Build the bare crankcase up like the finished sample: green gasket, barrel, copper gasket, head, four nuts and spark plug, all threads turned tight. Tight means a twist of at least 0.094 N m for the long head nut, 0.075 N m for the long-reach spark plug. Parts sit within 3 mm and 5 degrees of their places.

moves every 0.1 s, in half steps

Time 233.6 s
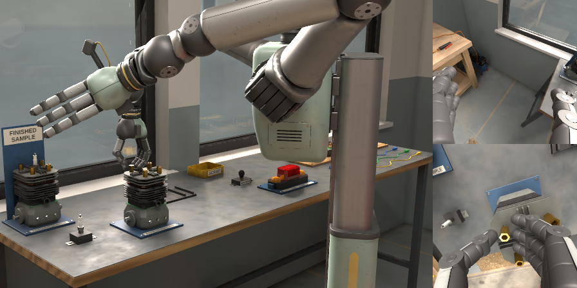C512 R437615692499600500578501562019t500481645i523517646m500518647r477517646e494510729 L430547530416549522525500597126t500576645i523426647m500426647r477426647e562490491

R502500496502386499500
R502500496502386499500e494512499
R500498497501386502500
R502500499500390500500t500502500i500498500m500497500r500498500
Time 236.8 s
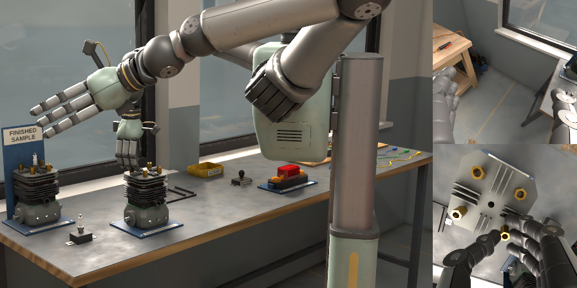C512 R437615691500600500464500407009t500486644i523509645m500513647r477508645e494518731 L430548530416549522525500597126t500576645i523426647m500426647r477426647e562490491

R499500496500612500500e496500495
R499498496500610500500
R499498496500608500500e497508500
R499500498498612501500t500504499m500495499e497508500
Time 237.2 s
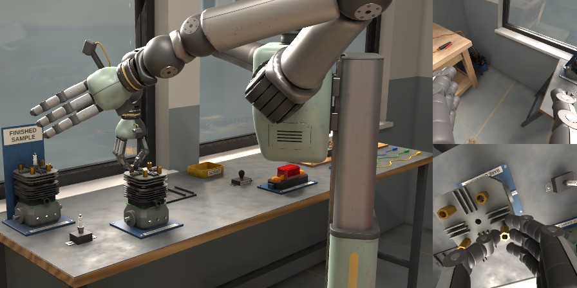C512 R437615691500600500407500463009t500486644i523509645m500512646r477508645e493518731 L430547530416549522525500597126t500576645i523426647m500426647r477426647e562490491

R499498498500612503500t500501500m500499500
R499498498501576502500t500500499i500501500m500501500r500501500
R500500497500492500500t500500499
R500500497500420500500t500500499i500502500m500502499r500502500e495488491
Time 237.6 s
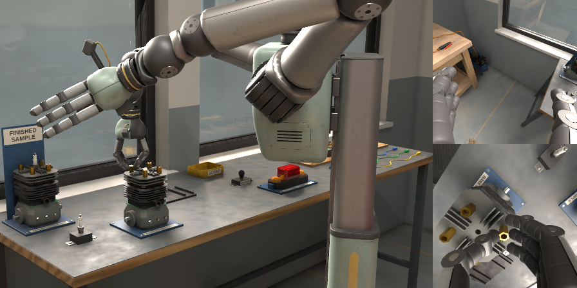C512 R437615691500600500401500487012t500484645i523510645m500513647r477509645e493520732 L430547530416549522525500597126t500576645i523426647m500426647r477426647e562490491

R502500496500392500500t500500499i500502500m500502500r500502500
R502498496501390502500t500498500i500504500m500504500r500504500
R503500498501388502500i500503500r500503500e496484488
R503498498503388500500
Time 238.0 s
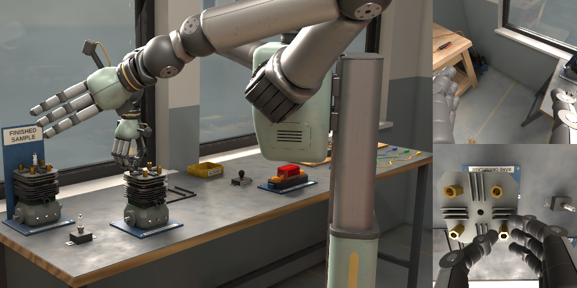C512 R437615691499600500443499418017t500482645i523513645m500517646r477512645e494515730 L430547530416549522525500597126t500576645i523426647m500426647r477426647e562490491

R503498498502388499500
R503500498502388499500i500502501r500503501
R503500498500390500500i500503501r500504501
R505500496500388500500t500499500e496500495
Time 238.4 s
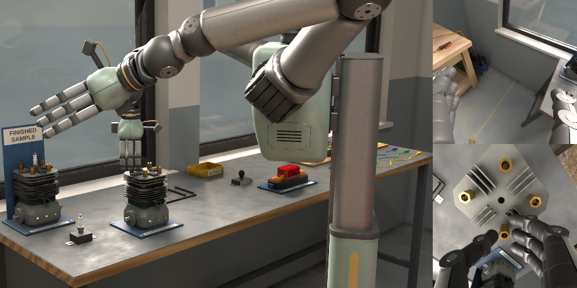C512 R437615691500600499522499402018t500482645i523515646m500517647r477515646e494511729 L430548530416549522525500597126t500576645i523426647m500426647r477426647e562490491

R505500496501386502500i500503501r500503501
R503500498503386500500e494510499
R503498498502390499500
R503500498502390499500e494510499
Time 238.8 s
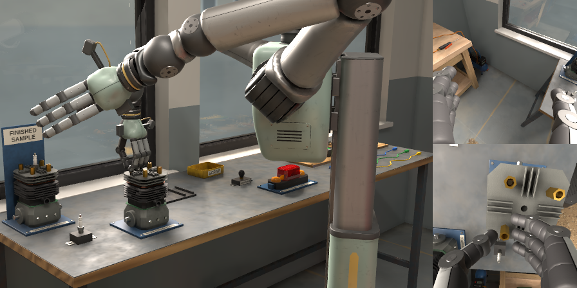C512 R437615691500600500587500451019t500481645i523517646m500517647r477517646e494511729 L430547530416549522525500597126t500576645i523426647m500426647r477426647e562490491

R502500499500388500500
R504500499500388500500e497506500
R503498498501386502500
R503500498501386502500e495506497
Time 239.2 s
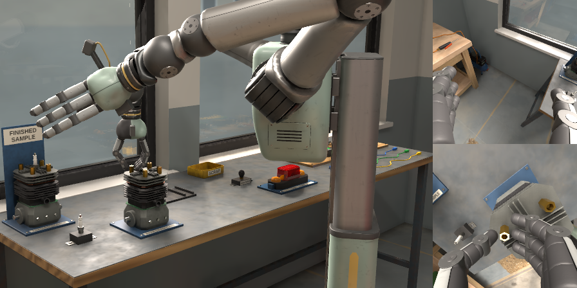C512 R437615691500600500595501532019t500481645i523517646m500517647r477517646e494511729 L430547530416549522525500597126t500576645i523426647m500426647r477426647e562490491

R502498499500388500500e494512499
R502500499502388499500
R502500499503388500500e493510498
R502498496501390502500
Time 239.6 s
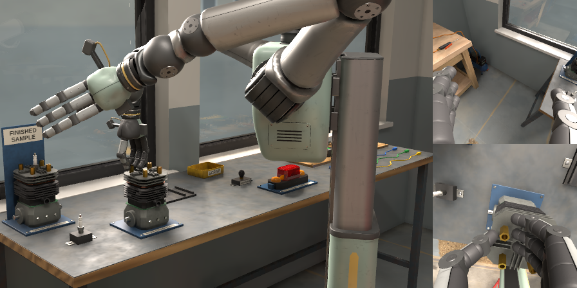C512 R437615691500600500540500592019t500481645i523517646m500517647r477517646e494511729 L430547530416549522525500597126t500576645i523426647m500426647r477426647e562490491

R503500498500390500500e496508498
R500498497500388500500t500503500i500498500m500497500r500498500e495506497
R502500499502386499500t500505500i500495500m500495500r500496500
R500500497500406500500
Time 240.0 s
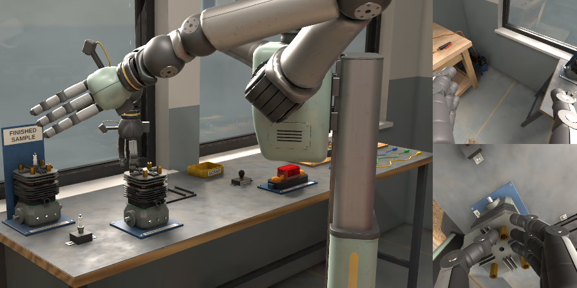C512 R437615691500600500460500592014t500483645i523515646m500514647r477515646e494511728 L430547530416549522525500597126t500576645i523426647m500426647r477426647e562490491

R502500496500448500500t500499500i500495500m500495500r500496500
Rt500501500i500501500m500499500r500501500
Rt500504498i500500499m500499499r500499499
Rt500508497i500498499m500497498r500498499
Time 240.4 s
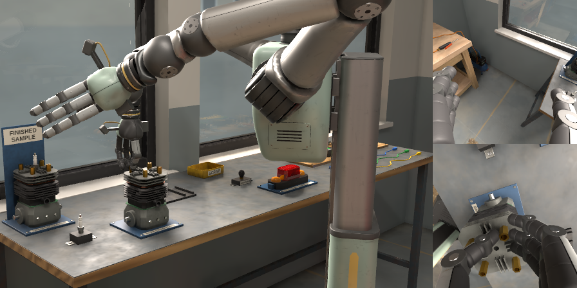C512 R436615691500600500448500585011t500484645i523513646m500513646r477513646e494510728 L430547530416549522525500597126t500576645i523426647m500426647r477426647e562490491

R503500498501518502500t500510496i500496499m500496498r500496499
R503498498501560502500r500497499
R503498500500596500500t500508497
R503498500497610500500m500495499
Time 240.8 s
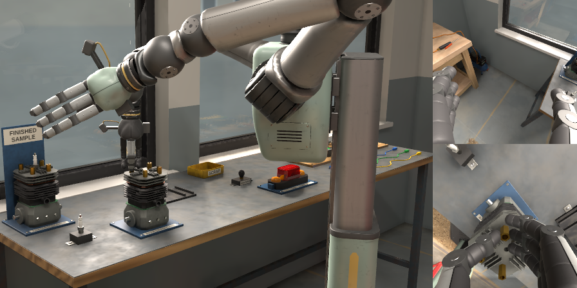C512 R437615691500600500495500600009t500486644i523510645m500513646r477510645e494512729 L430548530416549522525500597126t500576645i523426647m500426647r477426647e562490491

R503498500498612501500
R504498499500614500500m500494498e495522504
R503498498500612500500
R505498496500610500500r500499500
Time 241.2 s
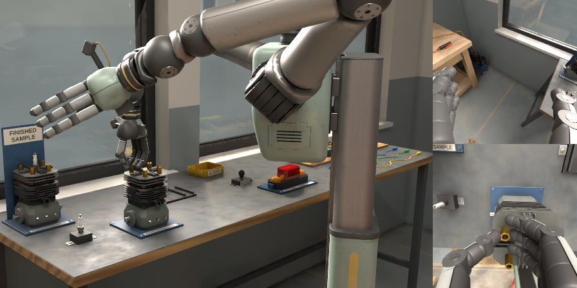C512 R437615691499600500570501571009t500486644i523509645m500513647r477510645e494517731 L430548530416549522525500597126t500576645i523426647m500426647r477426647e562490492

R505498496500612500500i500499500e494520502
R505498496499614498500e495504497
R505498496500612500500
R503498495500610500500e496500495
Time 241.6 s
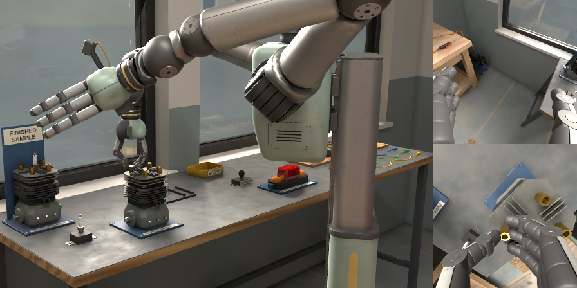C512 R437616691500600500600500495009t500486644i523509645m500513646r477509645e494518732 L430548530416549522525500597126t500576645i523426647m500426647r477426647e562490491

R503498495498614501500m500494498e496498495
R503498495498610501500
R502500496500610500500e495504497
R502498496500612500500e494500492
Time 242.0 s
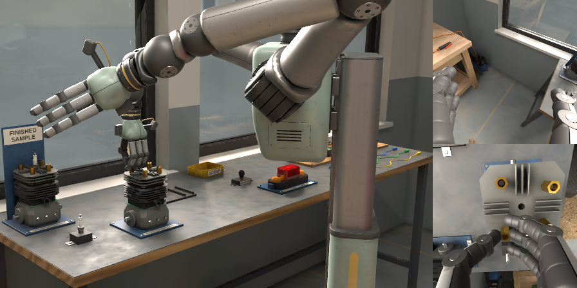C512 R437615691500600500563500422009t500486644i523508645m500513647r477509645e494518732 L430547530416549522525500597126t500576645i523426647m500426647r477426647e562490491

R501498494500614500500t500507498
R501498494498612501500m500493497e495506497
R501498494498614501500e496498495
R501498494498612501500
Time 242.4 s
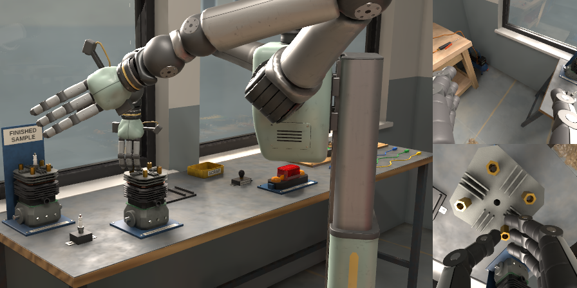C512 R437615691500600500485500401009t500486645i523508645m500513646r477509645e494518731 L430547530416549522525500597126t500576645i523426647m500426647r477426647e562490491

R499500496498610501500r500499500e495504497
R499500496498614501500t500508497m500493498
R499498496500612500500e493504495
R499500498500610500500e495500494
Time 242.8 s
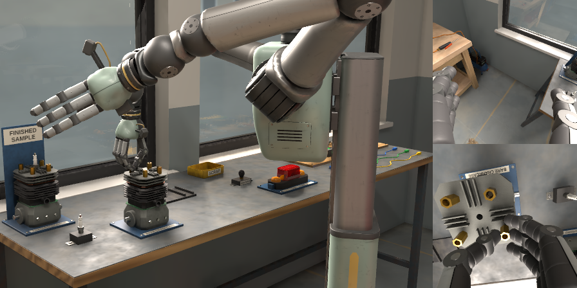C512 R437616691500600500417500444009t500486645i523508645m500513647r477508645e493518731 L430547530416549522525500597126t500576645i523426647m500426647r477426647e562490491

R499500498498612501500t500505498m500496498
R499498498498614501500t500501500m500499500e498518504
R499500498498580501500t500499500i500501500m500501500r500501500e496498495
R500500497500494500500
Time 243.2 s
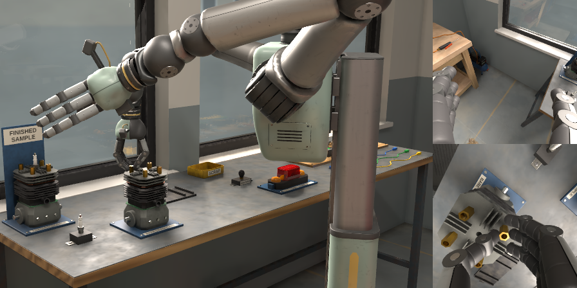C512 R437616691500600500400500504012t500484645i523509645m500513647r477508645e494518732 L430547530416549522525500597126t500576645i523426647m500426647r477426647e562490491

R502500496501420502500t500500499i500502500m500501499r500502500e496476485
R502500496501392502500t500500499i500502500m500502499r500502500e496484488
R500498497503388500500t500497500i500504500m500504500r500504500
R502498499502388499500
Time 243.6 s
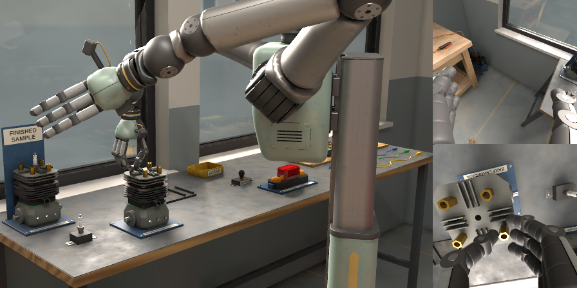C512 R437616691500600500426500432016t500482645i523512645m500516646r477511645e493514730 L430547530416549522525500597126t500576645i523426647m500426647r477426647e562490491

R503498498500388500500t500498499
R503500498500388500500i500502500m500501500r500502500
R503500498502388499500t500499500i500503501r500503501
R505500496503388500500i500503501r500504501e495506497
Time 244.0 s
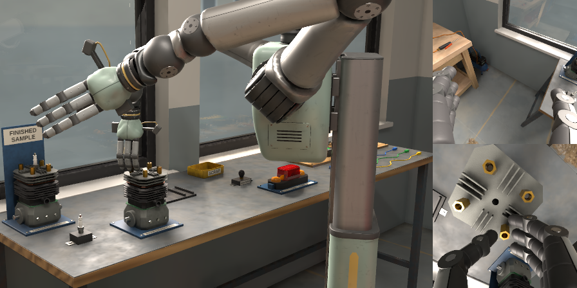C512 R437615691500600500502500400019t500481644i523514646m500517646r477514645e493511728 L430547530416549522525500597126t500576645i523426647m500426647r477426647e562490491

R505500496500388500500i500503501
R504500499500390500500r500502501e497506500
R503498498501390502500t500501500e494510499
R503500498503388500500i500501500r500501501
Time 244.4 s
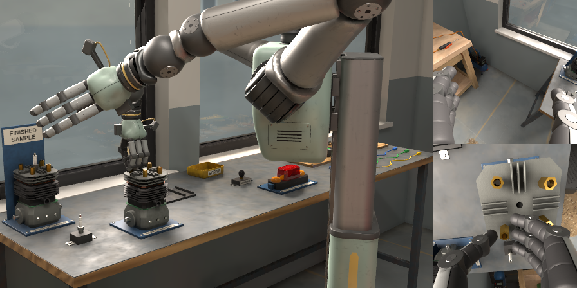C512 R437616691499600500574500433019t500481645i523516646m500517646r477517646e494512729 L430547530416549522525500597126t500576645i523426647m500426647r477426647e562490491

R503500498502388499500e493510498
R503498498500386500500
R503500498500388500500e497508500
R502498499501388502500
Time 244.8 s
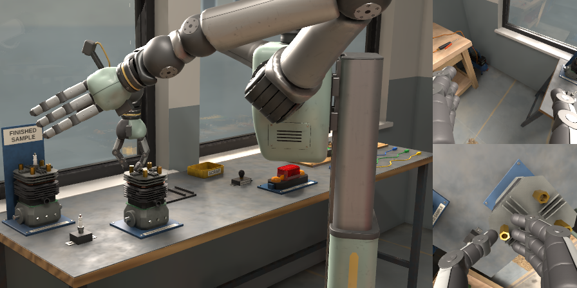C512 R437616691500600499599500511018t500481645i523517646m500517646r477517647e494512729 L430548530416549522525500597126t500576645i523426647m500426647r477426647e562490491

R502500499503388500500e495500494
R502498499503388500500e493508498
R503500498502388499500
R503500498500390500500e497506500
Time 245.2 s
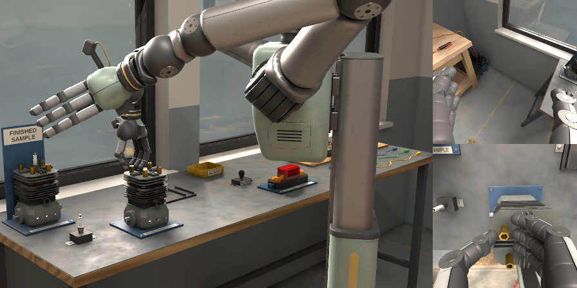C512 R437615691500600500559500581018t500481645i523517646m500517646r477517647e494511729 L430547530416549522525500597126t500576645i523426647m500426647r477426647e562490491

R500500497500388500500
R502500499500388500500e494510499
R500498497501390502500t500502500i500498500m500498500r500497500e494510499
R503500498501388502500t500505500i500496500m500496500r500495500
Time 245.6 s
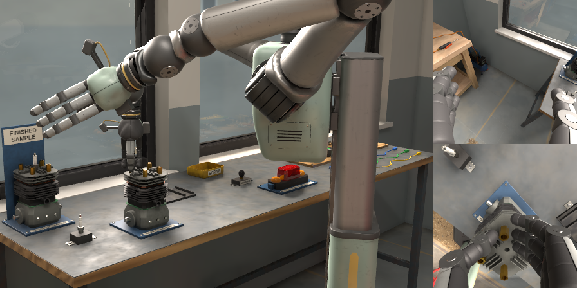C512 R437616691499600500479500598017t500482645i523516646m500516646r477516647e494511729 L430547530416549522525500597126t500576645i523426647m500426647r477426647e562490491

R503500498502404499500r500495500
R502498496502448499500t500499500i500496500m500496500r500495500
R500498497t500498500i500496500m500496500r500496500
Rt500503499i500500499m500499500r500499499
